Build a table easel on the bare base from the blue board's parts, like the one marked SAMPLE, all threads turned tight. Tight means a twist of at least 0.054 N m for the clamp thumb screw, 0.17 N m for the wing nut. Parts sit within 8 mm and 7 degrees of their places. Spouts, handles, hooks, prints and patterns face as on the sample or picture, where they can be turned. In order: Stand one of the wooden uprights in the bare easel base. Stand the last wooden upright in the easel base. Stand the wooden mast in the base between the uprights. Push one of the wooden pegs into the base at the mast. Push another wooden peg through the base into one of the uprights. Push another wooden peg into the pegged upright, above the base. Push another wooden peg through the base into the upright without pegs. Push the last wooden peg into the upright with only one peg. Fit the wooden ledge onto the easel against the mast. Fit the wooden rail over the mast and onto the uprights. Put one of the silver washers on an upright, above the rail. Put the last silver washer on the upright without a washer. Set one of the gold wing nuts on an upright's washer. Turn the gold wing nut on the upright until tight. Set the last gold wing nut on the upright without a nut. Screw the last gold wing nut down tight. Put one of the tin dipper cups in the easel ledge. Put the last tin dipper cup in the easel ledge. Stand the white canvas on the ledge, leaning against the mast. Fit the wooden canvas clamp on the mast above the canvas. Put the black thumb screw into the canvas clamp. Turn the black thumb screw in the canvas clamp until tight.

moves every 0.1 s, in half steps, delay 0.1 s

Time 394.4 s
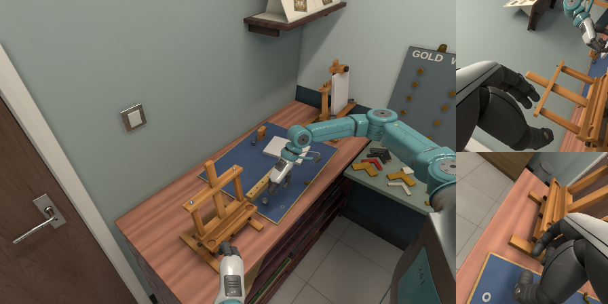C540 R534695422506600503419507441014t517527607i518567608m506543574e619638444 L485656331471573562490562422042t515482624i524424626m506424626e539673244

R528598526496474508500
R521574521496480506500
R513548513498486504500
R504522506
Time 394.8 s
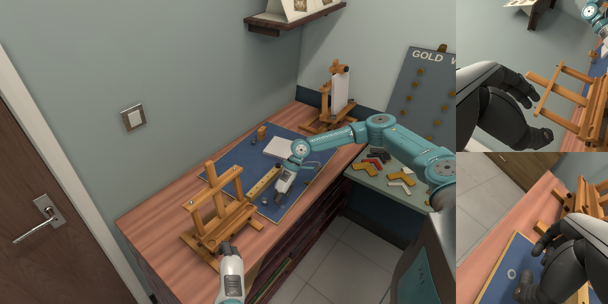C540 R539714427501600500430501429014t517527607i518567608m506543574e621644444 L485656331471573562490562422042t515482624i524424626m506424626e539673244

R502508502500498502500
R500500500
hold
hold
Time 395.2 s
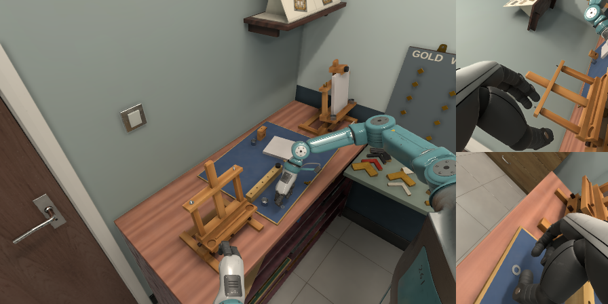C540 R539715428500600500431500428014t517527607i518567608m506543574e621645444 L485656331471573562490562422042t515482624i524424626m506424626e539673244

hold
hold
R498500498
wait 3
R500510500
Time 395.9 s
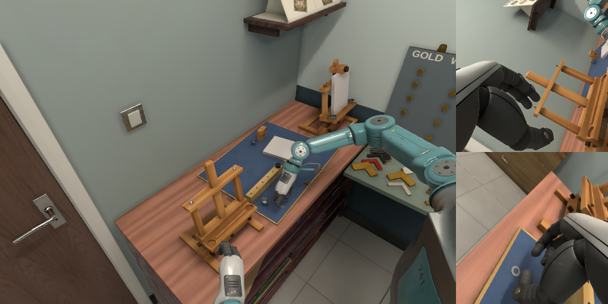C540 R539715427500600500431500428014t517527607i518567608m506543574e621645444 L485656331471573562490562422042t515482624i524424626m506424626e539673244

R498522498
R498532498
R498534498
R498528498
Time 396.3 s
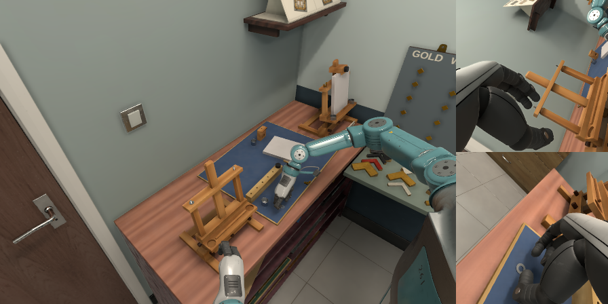C540 R539720427500600500431500428014t517527607i518567608m506543574e620647443 L485656331471573562490562422042t515482624i524424626m506424626e539673244

R500524500
R500516500
R500510500
hold
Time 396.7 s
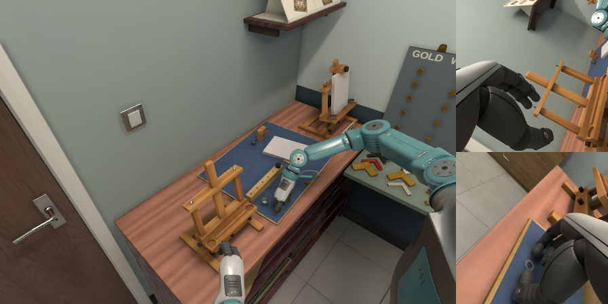C540 R539725427500600500431500428013t517527607i518567608m506543574e618649442 L485656331471573562490562422042t515482624i524424626m506424626e539673244

R500504500i499501500
hold
hold
Rt500505500i500496501
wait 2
Ri500495500
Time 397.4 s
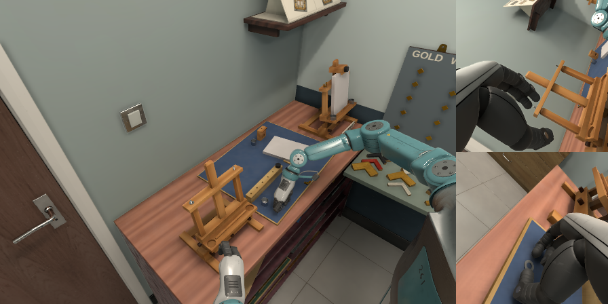C540 R538725427500600500431500428010t517530607i517565608m506543574e618649442 L485656331471573562490562422042t515482624i524424626m506424626e539673244

Rt500501500i501495500
Rt500501500i501495500
Rt500502500i500495500
Rt500503500i500495500
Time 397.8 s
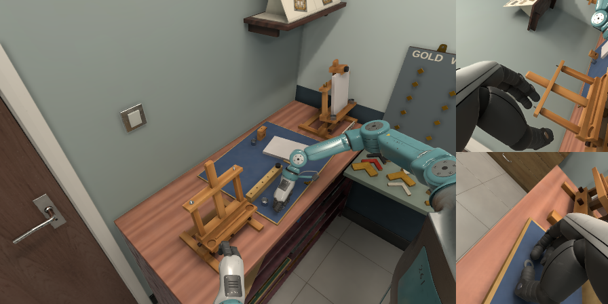C540 R538725427499600500431500428005t518532607i518561608m506543574e618649442 L485656331471573562490562422042t515482624i524424626m506424626e539673244

Rt500503500i500495500
Ri500497500
Rt500500499i500498499
Rt501502498i501497498m500500497
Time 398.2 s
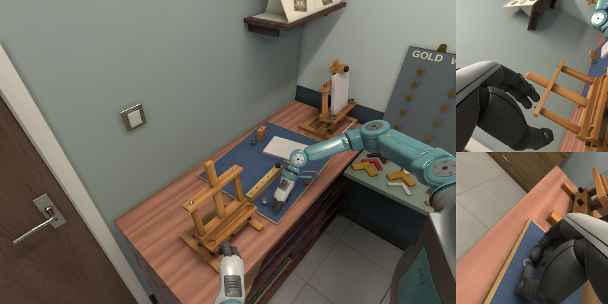C540 R538724426499600500431499428002t517534607i518558608m506543574e618649442 L485656331471573562490562422042t515482624i524424626m506424626e539673244

hold
Rt501503498i501496498m500500497
Rm500500497
Ri500496499m500500497
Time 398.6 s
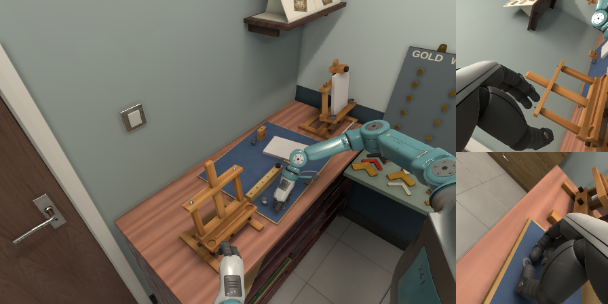C540 R538725427499600500431500428002t518534606i519558607m506543571e618649442 L485656331471573562490562422042t515482624i524424626m506424626e539673244

Rm500500497
R504502502m500500497
R502498502 L498502500
R502488502m500500497 L498504500
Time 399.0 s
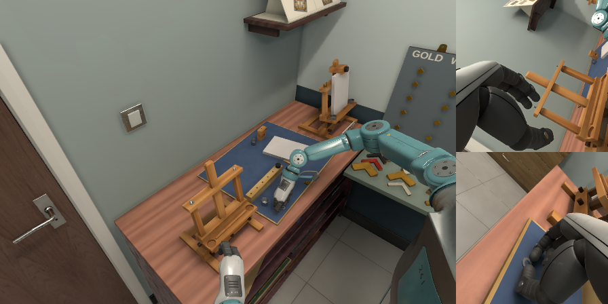C540 R538725427499600500431500428002t518534606i518558608m506543568e618649442 L485656331471573562490562422042t515482624i524424626m506424626e539673244

R500474500
R496452498500506498500
R490426497500514496500
R484408497498522496500
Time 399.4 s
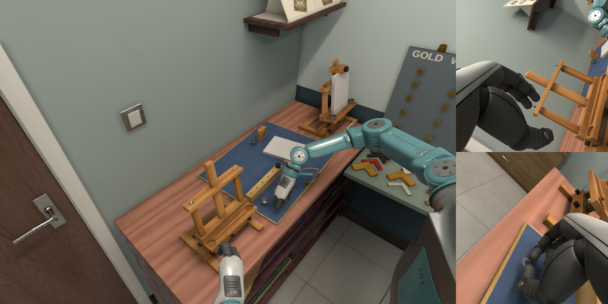C540 R538719427500600500430500429002t518534606i518558608m506543565e619647443 L485656331471573562490562422042t515482624i524424626m506424626e539673244

R478398495498530494500e508460508
R476396493498534492500
R472394494498536494500
R470396494498536494500
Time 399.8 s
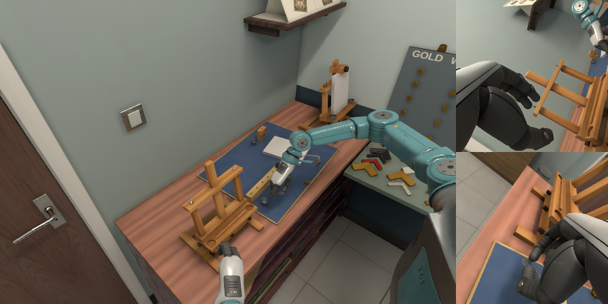C540 R534698426504600499417503444002t518534606i518558608m506543565e621639444 L485657331471573562490562422042t515482624i524424626m506424626e539673244

R468396494498534494500
R466396494498532494500 L498500500
R466396494498532494500
R466396494498532494500t500502499m500501500
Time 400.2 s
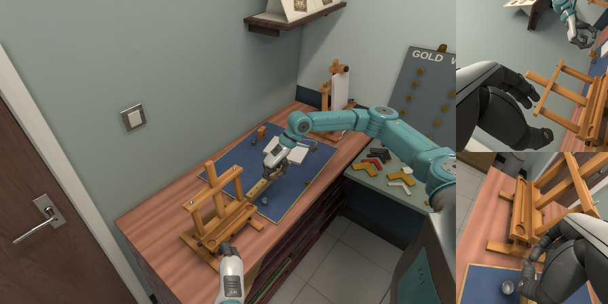C540 R528676424508600496406506466002t518534606i518558608m506543565e616635444 L484656331471573562490562422042t515482624i524424626m506424626e538673244

R464396494498532494500m500501501e449464487
R460408494498532494500t499502499m500500502e445460483
R452424497498530494500m500500503
R436458498498528494500i501497498
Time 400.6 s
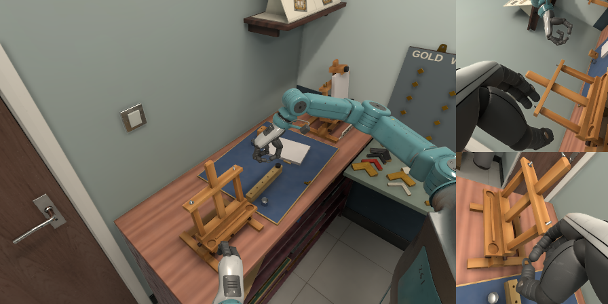C540 R520654423510599492401509489003t518534606i518558608m506544566e606628442 L484656331471573562490562422042t515482624i524424626m506424626e539673244

R414494497500528494500
R404522498500528496500
R404532500500526496500
R418532501500522498500
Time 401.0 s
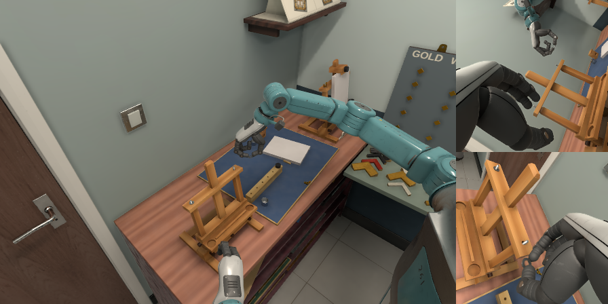C540 R503651422513598487401514510002t517534606i519558608m506544568e589624433 L484656331471573561490562422042t515482624i524424626m506424626e538673244

R442524499500514498500i500496498
R468514500500508500500t500503499m500500499
Rm500500498
Rt501502499i501497498
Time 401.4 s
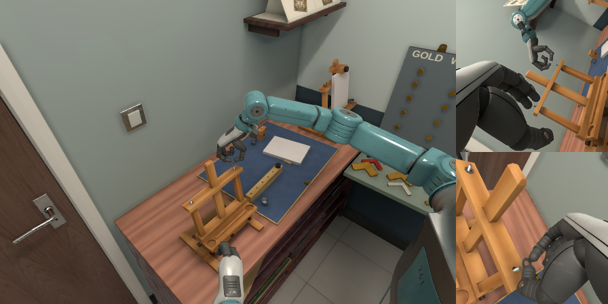C540 R491655422514598485404517521002t517534606i518558608m506544568e577624424 L484656331471573561490562422042t515482624i524424626m506424626e538673244

R500502502m499500500
Rm500500501
R500504500t500502499
R502506500
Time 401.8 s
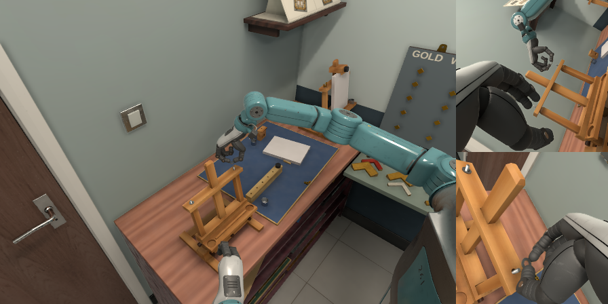C540 R490656422513598485404516522003t518533607i519557608m506544567e577624424 L484656331471573562490562422042t515482624i524424626m506424626e538673244

R504512500
R506518500
R506520498
R504516498
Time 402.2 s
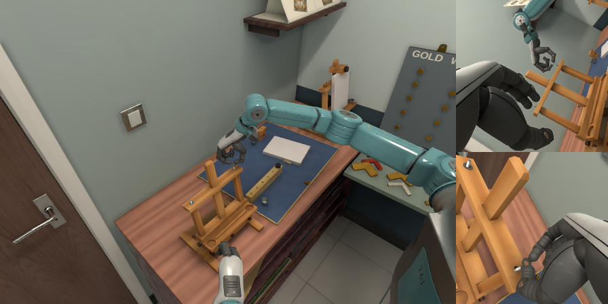C540 R491658422513598485404516522003t518533607i519557607m506544567e578626426 L484656331471573562490562422042t515482624i524424626m506424626e538673244

R502514498
R502514498
R502512498
R502508500
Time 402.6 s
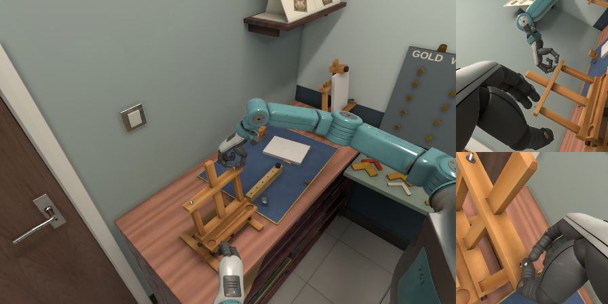C540 R492661422513598485404516521003t518533607i519557607m506544567e579628427 L484656331471573562490562422042t515482624i524424626m506424626e538673244

R500504500
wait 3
Lt500501500i500499500m500501499
Lt500507501i499491501m500510495
Lt500518501i496480501m499523480
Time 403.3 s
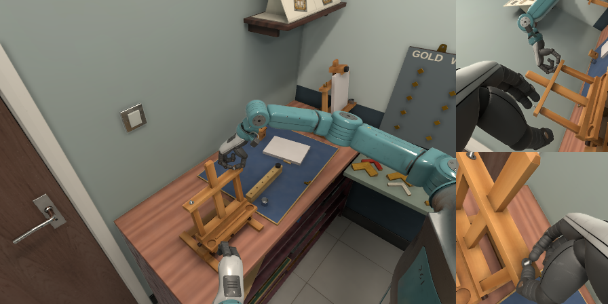C540 R492662422513598485404516521003t518533607i519557607m506544567e579628427 L484656331471573562490562422042t515482624i524424626m506425625e538673244

Lt500526500i495474499m500530461
Lt500524498i494479497m500522456
Li495489497m501509470
Ri500498500m500500501 Lt500507498
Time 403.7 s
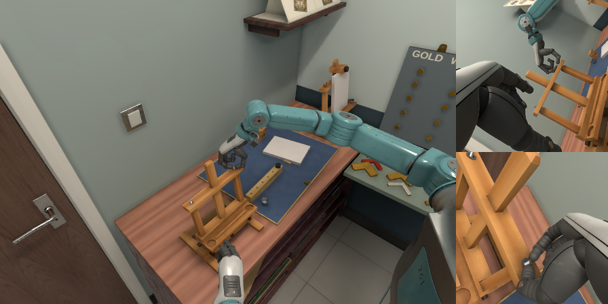C540 R492662422513598485404516521003t518533607i519557607m506544567e579628427 L484656331471573562490562422063t515505625i519398625m505455589e538673244

Lm500500495
hold
Rt500501499i500499499 Lt500491501i499505501
Rt500499500i500500499m500500499 Lt500485501i499511501
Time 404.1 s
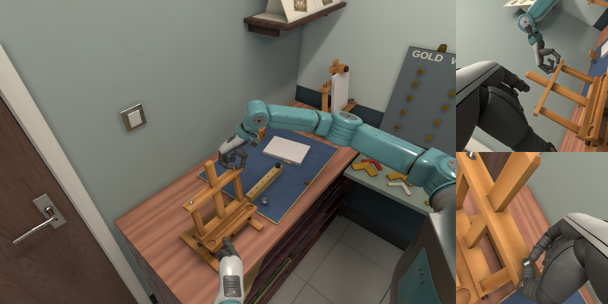C540 R492662422513598485404516521003t517533607i519557608m506544568e579628427 L484656331471573562490562422071t515512623i516395624m506456575e538673244

R502502500i500501499 Lt500484501i500511501
Rt500498500i500502499 Lt500487500i500513500
Rt500496500i500505500m500500501 Lt500487500i500512500
Rt500494501i499508500m500500504 Lt500486500i500512500
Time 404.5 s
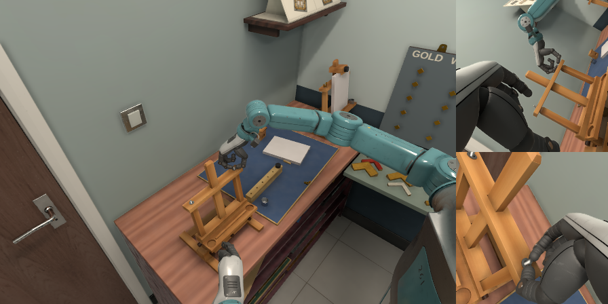C540 R492663422513598485404516521004t517532607i519558607m507544567e580628427 L484656331471573562490562422049t515496624i515408625m506456574e538673244

Rt500496500m500500505 Lt500486500i500513500
Rm500500505 Lt500489500i500512500
Lt500491500i500512500
Rm500500502 Lt500492500i500512500
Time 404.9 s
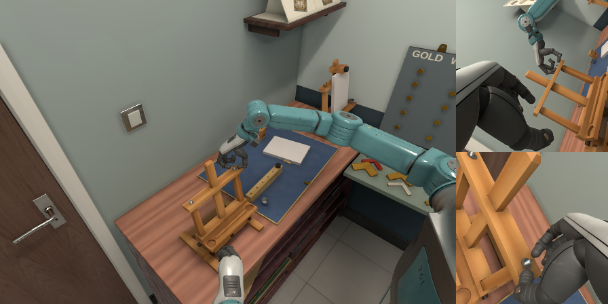C540 R492663422513598485404516521013t517527607i518566607m507544572e580628427 L484656331471573562490562422025t515481624i515423625m506457574e538673244

Lt500492500i500512500
Rm500500501 Lt500499499i500503499
Lt501486496i502515495m500500498
Lt500498500i500502500m500500501
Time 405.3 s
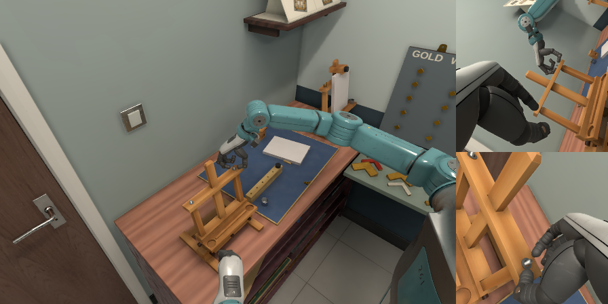C540 R492663422513598485404516521013t518527607i518566607m507544574e580628427 L484656331471573562490562422011t515472624i515436625m506457574e538673244

Lm500500501
Lt500502502
Lt501492498i501508498m500500499
Lt502478492i503521491m500500497
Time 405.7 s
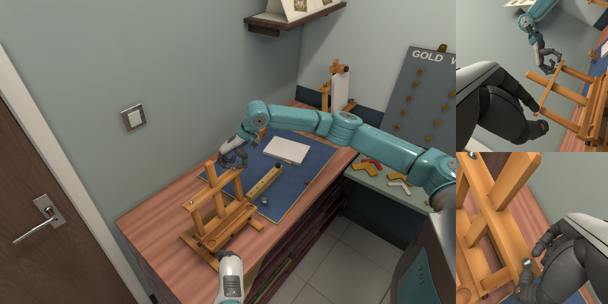C540 R492663422513598485404516521013t518527607i518566607m506544574e580628427 L484656331471573562490562422007t515469624i516438625m506457574e538673244

Lt500500501i500499500m501500500
Lm500500501
R500500502 Lt499509503
hold
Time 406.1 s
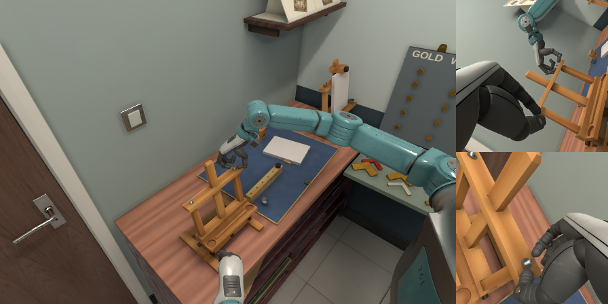C540 R492663422513598485404516521013t518527607i518566607m506544574e580628427 L484656331471573562490562422000t516464624i516443624m507457574e538673244

R498488502
R496470502e494478492
R505454510502496502500
R523446523502490506500
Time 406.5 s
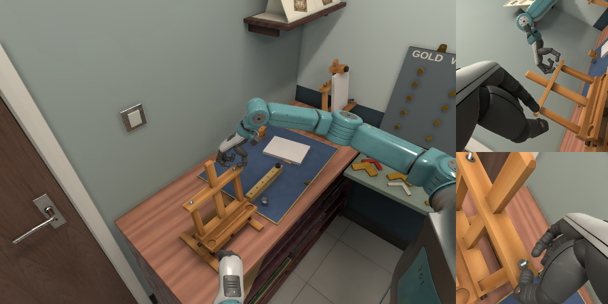C540 R492660422513598485404516521013t518527607i518566607m506544574e579626426 L484656331471573562490562422005t515468624i516439625m506457574e539673244

R528458524502490506500
R515478513
L500500500
hold
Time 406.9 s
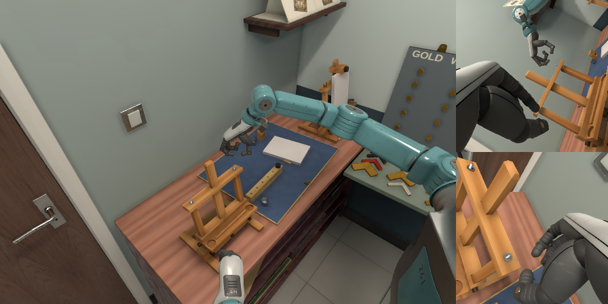C540 R496652426511599487402513516013t518527607i518566607m506544574e583623429 L485656331471573562490562422005t515468624i516439625m506457574e539673244

R500500500500500502500
hold
hold
hold
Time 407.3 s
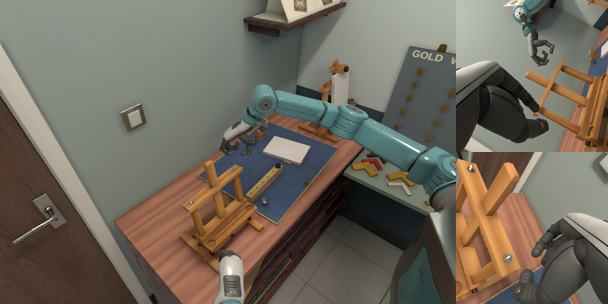C540 R495652426510599488402512516013t518527607i518566607m506544574e583623429 L485656331471573562490562422005t515468624i516439625m506457574e539673244

B501498497
B502490487
B503480473
B504470458
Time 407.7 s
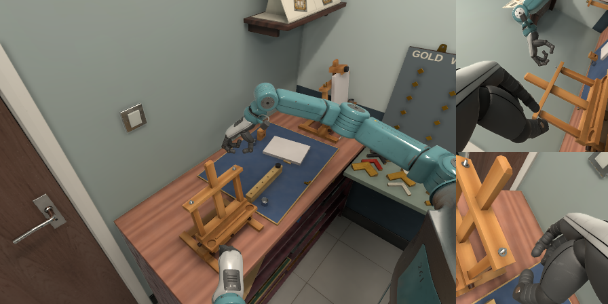C540 R498651431510599488403512519013t518527607i518566607m506544574e585624432 L485656337473573563488562422005t515468624i516439625m506457574e538673247

B504461447
B505455438
B505451432
B505449429
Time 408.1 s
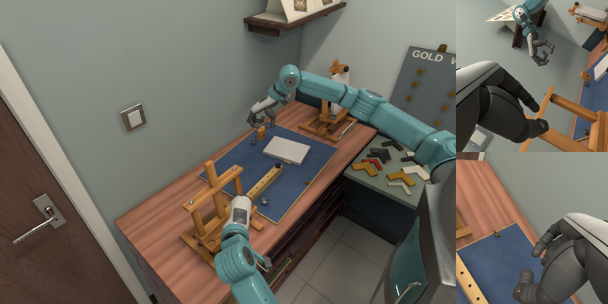C540 R525652471507599486407512535013t518527607i518566607m506544574e607624454 L495656380484573566475562425005t515468624i516439625m506457574e532673278

R502500500 B505448429
B505451432
B504455438
B504462446
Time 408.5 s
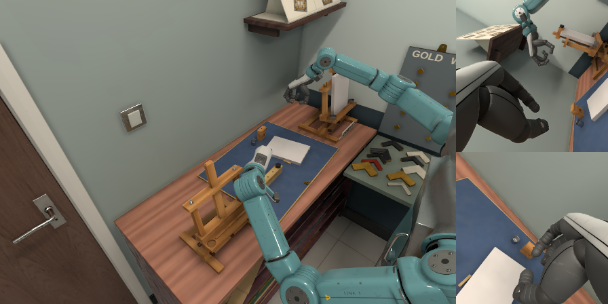C540 R566652513504599484417512554013t518527607i518566607m506544574e643624478 L518656430498574568459561432005t515468624i516439625m506457574e532673323

B504470458
B503480471
B501490486
hold
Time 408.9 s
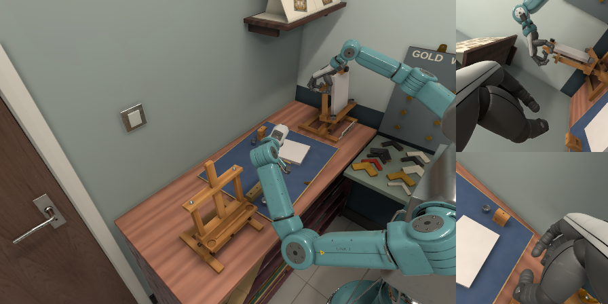C540 R592652531502599484424512563013t518527607i518566607m506544574e668624489 L535656455506574567452561437005t515468624i516439625m506457574e537673350

hold
hold
hold
hold
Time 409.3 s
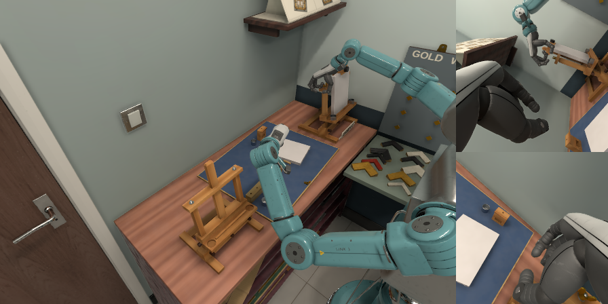C540 R592652530502599484424512563013t518527607i518566607m506544574e669624489 L534656454506573568452562437005t515468624i516439625m506457574e537673351

hold
L500502500
R504498502 L506508502496496498500
R508496504 L514520503492492498500
L526536504486488497500
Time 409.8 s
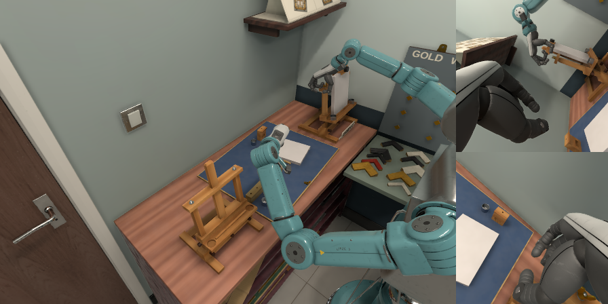C540 R592652530502599484424512563013t518527607i518566607m506544574e669624489 L535657454506574567453561436005t515468624i516439625m506457574e538673351

R502498500498498500500 L537552508478482495500
L541560510474478494500
R500500500500500500500 L543564509474478494500
L543564507474478494500
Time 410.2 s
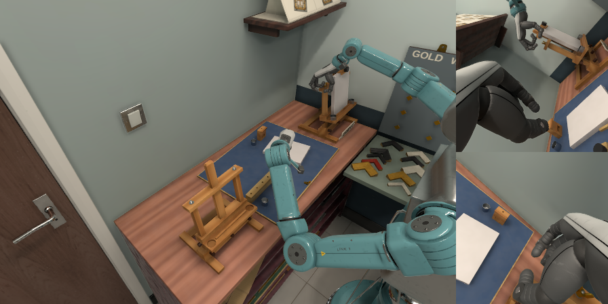C540 R593651531502599483423512563013t518527607i518566607m506544574e670623489 L542667455501583556463552423005t515468624i516439625m506457574e540676350

L542566505474476494500
L543564507474476494500
L543566507474478494500
L541564508474478494500
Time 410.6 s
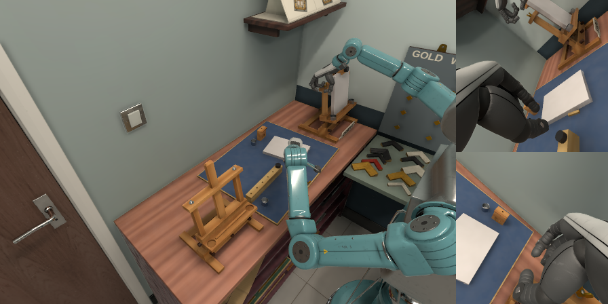C540 R593651530502599484423512563013t518527607i518566607m506544574e670623489 L551682456497592538480537409005t515468624i516439625m506457574e545680353

L541566508474478494500e518504525
L541566508474476494500e518500527
L539566508474476494500
L541562508474478494500
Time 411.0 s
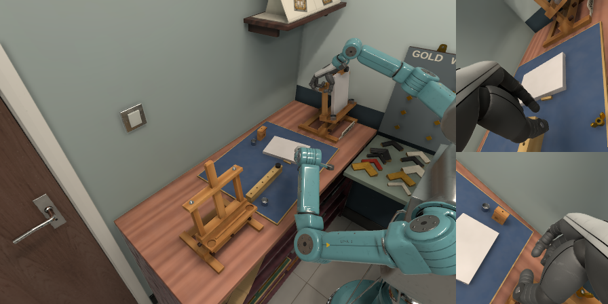C540 R593651531502599484423512563013t518527607i518566607m506544574e670623489 L559696457497598519497519402005t515468624i516439625m506457574e550682358

L536558506476480493500
L526542504482486495500
L516526501490492497500
L508512500496496500500
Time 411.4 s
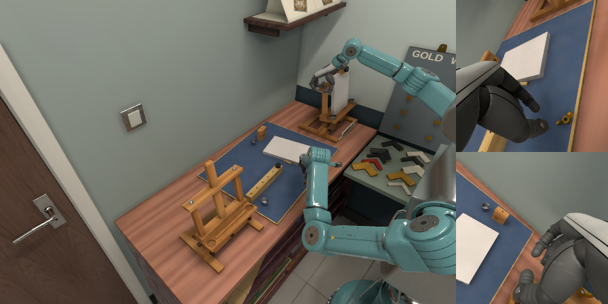C540 R593651531502599484423512563013t518527607i518566607m506544574e670623489 L567708457500600502512502401005t515468624i516439625m506457574e557684365

hold
L500500502500500500500
hold
hold
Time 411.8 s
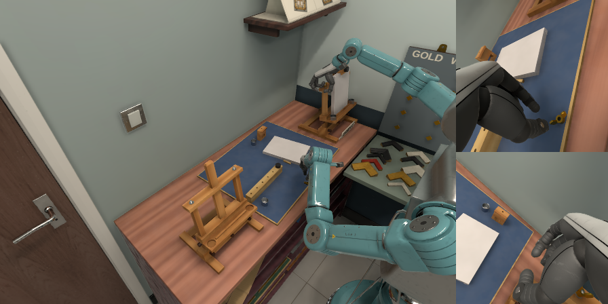C540 R593651530502599484423512563013t518527607i518566607m506544574e670623489 L568709457500600500514500401005t515468624i516439625m506457574e558684366

hold
hold
L498512498
L498524498
L498532498
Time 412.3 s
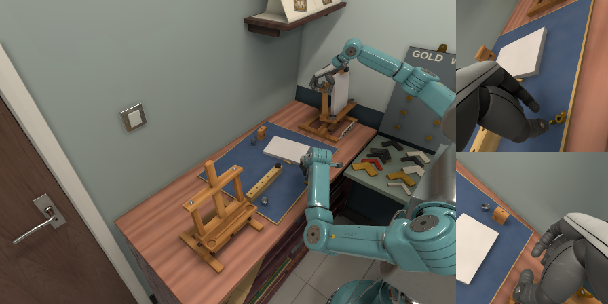C540 R593651531502599484423512563013t518527607i518566607m506544574e670623489 L568711457500600500513500401005t515468624i516439625m506457574e558684365

L500532500
L500530500
L500526500
L500518500
